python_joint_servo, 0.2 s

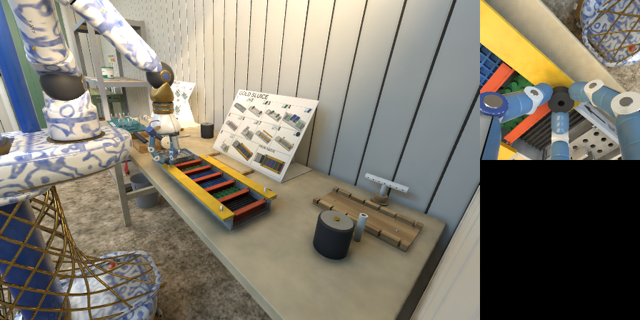R joints 107 39 68 135 -57 44 -101, 271 -241 74, 1 0 -100, -25 97 0, 20, tips 0 -17 147, 16 9 146, -16 9 146. Torso joints 580. Base. Camera 27 -889 348, 60 71 -38, 77 -63 4
arm.servo_j([1.869, 0.687, 1.190, 2.354, -0.998, 0.771, -1.762])
arm.gripper.move(0.020)
arm.move_thumb(0.000, -0.017, 0.147)
arm.move_index(0.016, 0.009, 0.146)
arm.move_middle(-0.016, 0.009, 0.146)
torso.move(0.580)
base.move(0.000, 0.000, 0.000)

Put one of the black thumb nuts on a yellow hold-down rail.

arm.servo_j([1.851, 0.695, 1.166, 2.355, -1.018, 0.759, -1.747])
arm.gripper.move(0.005)
arm.move_thumb(0.000, -0.004, 0.141)
arm.move_index(0.000, -0.001, 0.138)
arm.move_middle(0.000, 0.000, 0.137)
